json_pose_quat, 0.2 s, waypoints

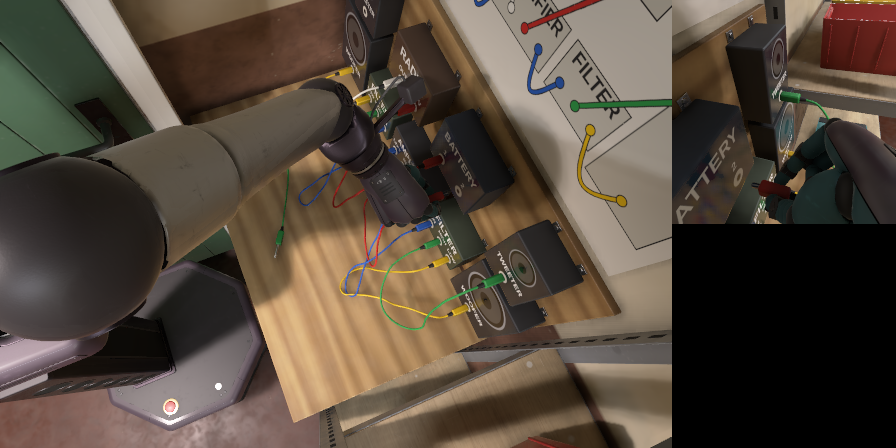R 653 -79 284, 62 -1 -79, -2 -100 -1, 2, tips 16 35 124, 16 58 125, 6 45 63, -10 43 55, -22 42 51. Base. Camera 404 -233 892, 15 27 -95, 92 -38 4
{"arm": {"position": [0.653, -0.079, 0.284], "rotation": [0.001, -0.946, 0.010, -0.325], "gripper": 0.002, "thumb": [0.016, 0.035, 0.124], "index": [0.016, 0.058, 0.125], "middle": [0.006, 0.045, 0.063], "ring": [-0.010, 0.043, 0.055], "little": [-0.022, 0.042, 0.051]}, "base": [0.000, 0.000, 0.000]}

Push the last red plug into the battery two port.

{"arm": {"position": [0.656, -0.080, 0.285], "rotation": [0.000, -0.945, 0.012, -0.327], "gripper": 0.000, "thumb": [0.017, 0.044, 0.121], "index": [0.017, 0.049, 0.123], "ring": [-0.010, 0.044, 0.055]}}
